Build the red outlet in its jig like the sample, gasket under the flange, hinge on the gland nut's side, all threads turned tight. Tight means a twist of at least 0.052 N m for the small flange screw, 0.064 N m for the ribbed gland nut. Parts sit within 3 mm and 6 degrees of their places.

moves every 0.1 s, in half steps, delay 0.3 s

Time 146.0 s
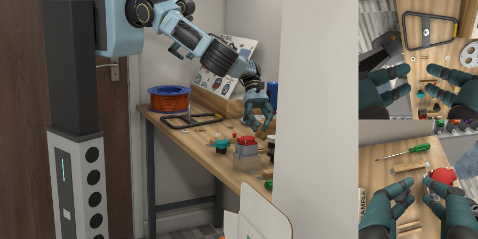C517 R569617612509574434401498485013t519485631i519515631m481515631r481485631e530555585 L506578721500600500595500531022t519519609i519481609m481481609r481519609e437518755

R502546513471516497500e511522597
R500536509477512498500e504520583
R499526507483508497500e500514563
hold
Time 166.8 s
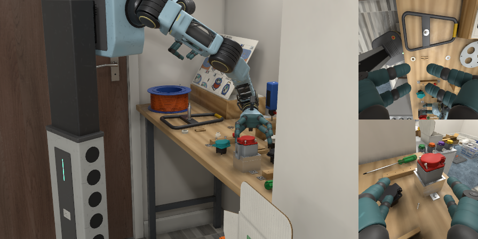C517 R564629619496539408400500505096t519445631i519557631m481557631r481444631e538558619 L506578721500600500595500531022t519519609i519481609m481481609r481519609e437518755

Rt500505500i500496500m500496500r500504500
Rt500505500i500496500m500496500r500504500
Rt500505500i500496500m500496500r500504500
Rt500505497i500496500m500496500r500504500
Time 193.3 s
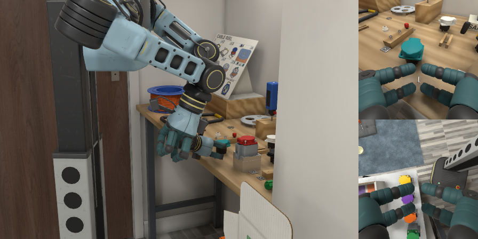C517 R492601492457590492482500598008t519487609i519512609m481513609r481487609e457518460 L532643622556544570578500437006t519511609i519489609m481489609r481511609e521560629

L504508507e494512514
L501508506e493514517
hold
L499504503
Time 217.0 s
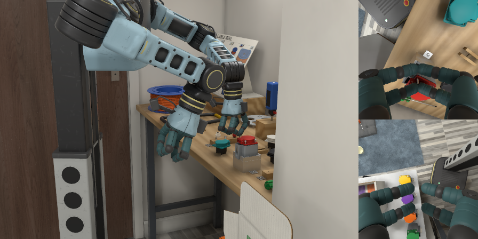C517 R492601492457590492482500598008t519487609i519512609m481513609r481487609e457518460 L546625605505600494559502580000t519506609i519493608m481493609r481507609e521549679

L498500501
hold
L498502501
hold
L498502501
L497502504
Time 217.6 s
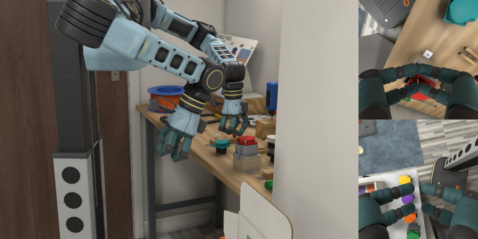C517 R492601492457590492482500598008t519487609i519512609m481513609r481487609e457518460 L546625605505600494559502580000t519506609i519493608m481493609r481507609e521548678

L497502504
Lr500497498
hold
L498500501
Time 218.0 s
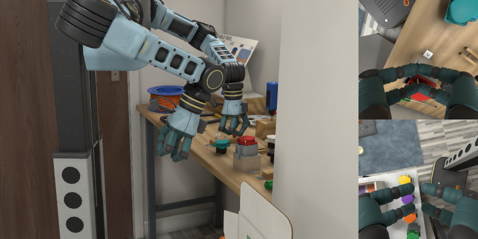C517 R492601492457590492482500598008t519487609i519512609m481513609r481487609e457518460 L546625605505600494559502580000t519506609i519493608m481493609r481507609e521549678

hold
hold
hold
hold
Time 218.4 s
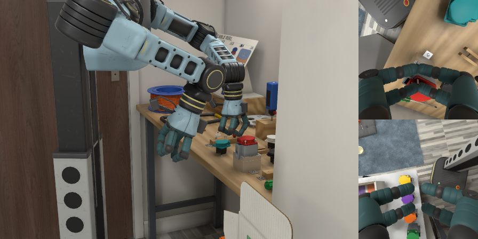C517 R492601492457590492482500598008t519487609i519512609m481513609r481487609e457518460 L546625605505600494559502580000t519506609i519493608m481493609r481507609e521549678

hold
hold
L498502501
hold
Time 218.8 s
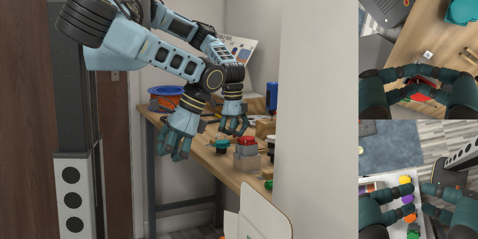C517 R492601492457590492482500598008t519487609i519512609m481513609r481487609e457518460 L546625605505600494559502580000t519506609i519493608m481493609r481507609e521549678

hold
hold
hold
hold
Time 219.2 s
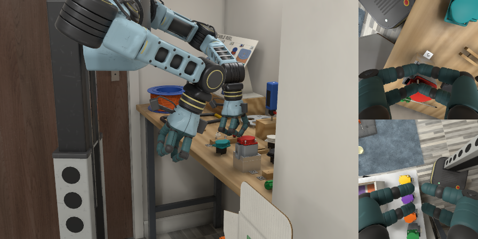C517 R492601492457590492482500598008t519487609i519512609m481513609r481487609e457518460 L546626605505600494559502580000t519506609i519493608m481493609r481506609e521549678

hold
hold
hold
hold
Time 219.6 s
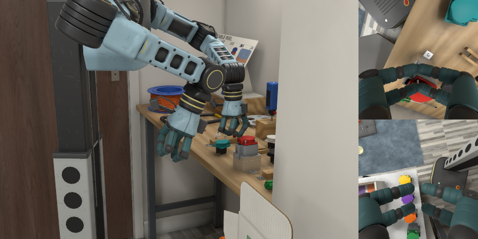C517 R492601492457590492482500598008t519487609i519512609m481513609r481487609e457518460 L546626605505600494559502580000t519506609i519493608m481493609r481506609e521549678

Lt500501500i500500499m500501499r500499499
Lt500505500i500497500m500498499r500503499
Lt500506501i500495501m500495500r500505500
Lt500505500
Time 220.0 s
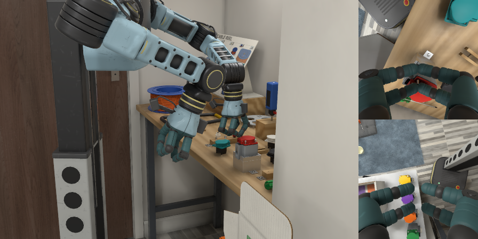C517 R492601492457590492482500598008t519487609i519512609m481513609r481487609e457518460 L546626605505600494559502580000t519506609i519493608m481493609r481506609e521549678

hold
L497498504i500499500
L499496503
L499490503t500499500
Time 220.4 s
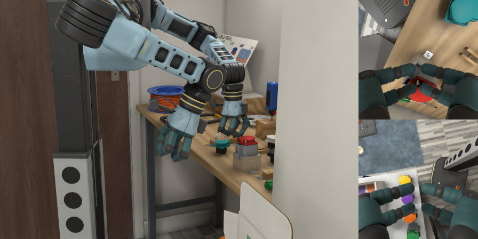C517 R492601492457590492482500598008t519487609i519512609m481513609r481487609e457518460 L546626605505600494559502580007t519512609i519488609m481489609r481511609e521549678

L498480501
L496468502
L496466502
L499468503
L499478503
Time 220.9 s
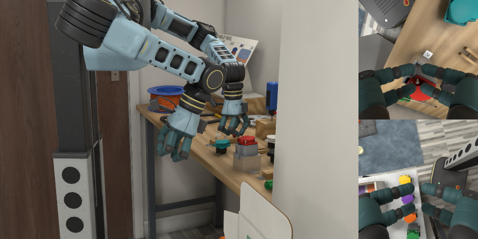C517 R492601492457590492482500598008t519487609i519512609m481513609r481487609e457518460 L546625605505600494559502580007t519511609i519488609m481489609r481511609e521548678

hold
hold
hold
hold
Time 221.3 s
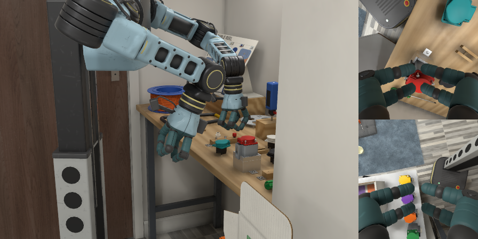C517 R492601492457590492482500598008t519487609i519512609m481513609r481487609e457518460 L546620605505600494560502580007t519511609i519488609m481488609r481511609e521547679

L498490501
L498482501
L498472501
L497468504
L497468504
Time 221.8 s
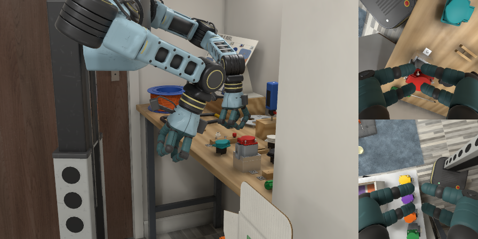C517 R492601492457590492482500598008t519487609i519512609m481513609r481487609e457518460 L546619605505600494559502580007t519511609i519488609m481488609r481511609e521546679

L499470503
L498478501
hold
hold
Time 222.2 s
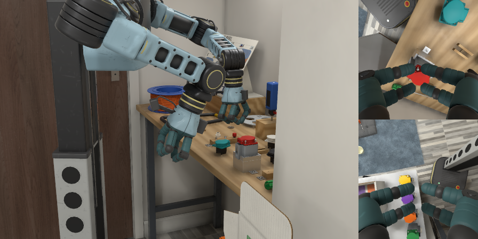C517 R492601492457590492482500598008t519487609i519512609m481513609r481487609e457518460 L546615605505600494560502580007t519511609i519488609m481488609r481511609e522545680

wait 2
Lt500502503i500498503m500498503r500502503
Lt500513514i500488514m500487514r500513514
Lt500531522i500468522m500467522r500533522
Lt500545519i500454519m500453519r500547519
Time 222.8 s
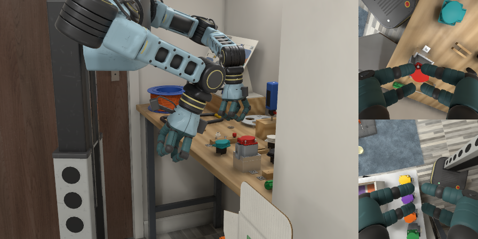C517 R492601492457590492482500598008t519487609i519512609m481513609r481487609e457518460 L546612605505600494559502580007t519511609i519488609m481488609r481511609e522544680

Lt500540509i500458510m500457510r500543510
Li500472502
Lt500512499i500485499m500486499r500514499
Lr500506499
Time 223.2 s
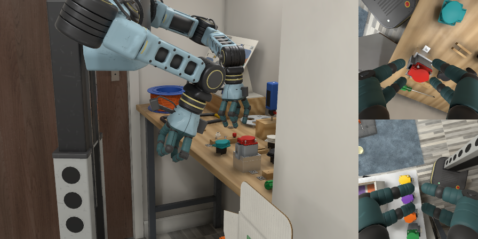C517 R492601492457590492482500598008t519487609i519512609m481513609r481487609e457518460 L546612605505600494559502580043t519531627i519471626m481471626r481529626e522544680

hold
L499492503500498500500t500489500i500512500m500511500r500489500
L500482504500496500500i500512500r500488500
L503458510500490500500t500490499i500511499m500511499
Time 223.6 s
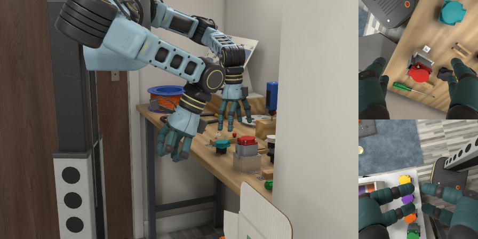C517 R492601492457590492482500598008t519487609i519512609m481513609r481487609e457518460 L546612605505600494559502580112t519564632i519436631m481435631r481565632e522544680

L506428517501484502500t500491499i500510499m500510499r500491499
L514402529501476502500t500490499i500511499m500511499r500490499
L523386540501470502500t500489500i500512500m500512500r500490500
L533382557501466502500t500489500i500512500m500512500r500489500
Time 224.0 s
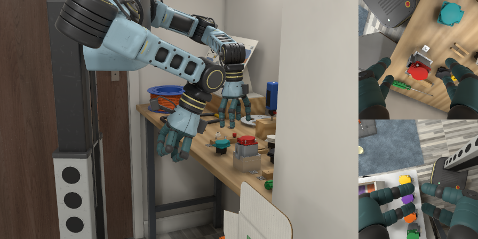C517 R492601492457590492482500598008t519487609i519512609m481513609r481487609e457518460 L546609605505600494557502582092t519554631i519446631m481446631r481555632e522543681

L541386573502464504500t500495500i500506500m500506500r500495500e485444541
L551396588502464504500t500496500i500505500m500505500r500496500
L558408601502464504500t500498500r500496500
L564422609502464504500t500496500i500506500m500506500r500495500
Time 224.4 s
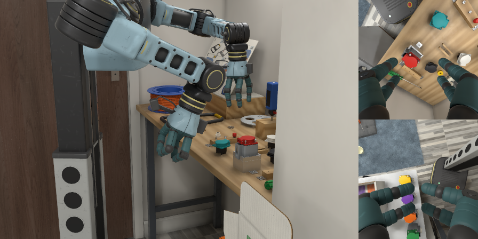C517 R492601492457590492482500598008t519487609i519512609m481513609r481487609e457518460 L550592612506600495544502590066t519541631i519459631m481459631r481543631e521537685

L566436617504464503500t500499500i500501500m500501500r500497500
L570450621503464501500
L571462623503464501500
L572474625501466502500
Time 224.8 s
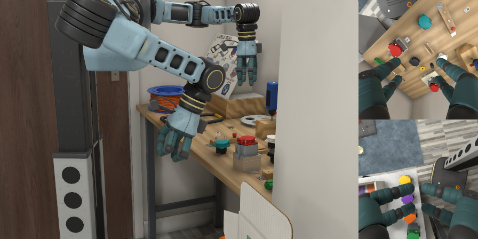C517 R492601492457590492482500598008t519487609i519512609m481513609r481487609e457518460 L559578627504600497526502597058t519537631i519463631m481463631r481539631e517529692

L573484627501464502500
L574496628501464502500
L573508627503462501500
L572524625504460503500
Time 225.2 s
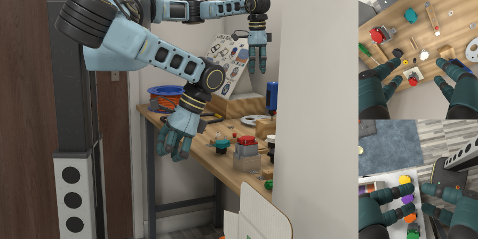C517 R492601492457590492482500598008t519487609i519512609m481513609r481487609e457518460 L570572645503600498507502600059t519538631i519462631m481462631r481538631e513526697

L569538620504458503500
L561556608504456503500
L551570593503454501500
L541572571503458501500
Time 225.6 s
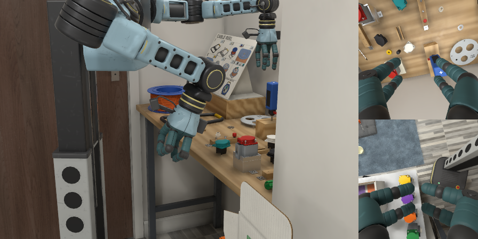C517 R492601493457590492482500598008t519487609i519512609m481513609r481487609e457518460 L582574665502600499487502599059t519538631i519462631m481462631r481538631e512526698

L526564547503466501500
L514546527502476499500
L506526512
hold
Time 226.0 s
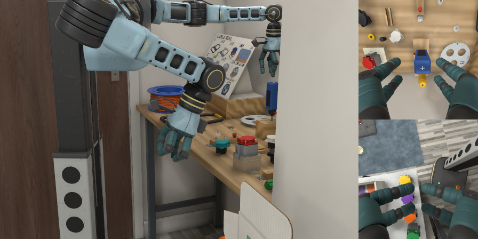C517 R492601493457590492482500598008t519487609i519512609m481513609r481487609e457518460 L590583679500600499465501593059t519538631i519462631m481462631r481538631e515528695

hold
hold
L497500499500500500500
hold
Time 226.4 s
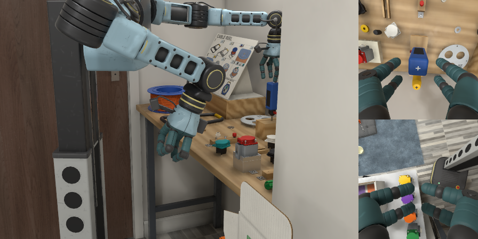C517 R492601493457590492482500598008t519487609i519512609m481513609r481487609e457518460 L592588681500600500457500590059t519538631i519462631m481462631r481538631e516530694

hold
L498498501500504500500
L501498502500506500500
L501498502500510500500
L501498502500510500500
L501498502500510500500
L501498502500508500500
